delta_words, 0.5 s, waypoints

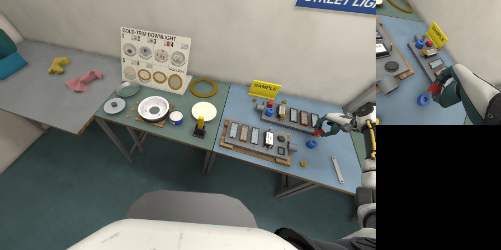R 612 600 384, 0 100 1, -10 -1 99, 18, tips 15 29 124, 23 62 125, 6 62 125, -10 43 56, -22 42 51. Base. Camera 709, 0 82 57, 100 0 0

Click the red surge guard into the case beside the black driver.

R left 73 up 9 near 28 ccw 28 close 15t501512497i499494498m500494498r500500500l501500500
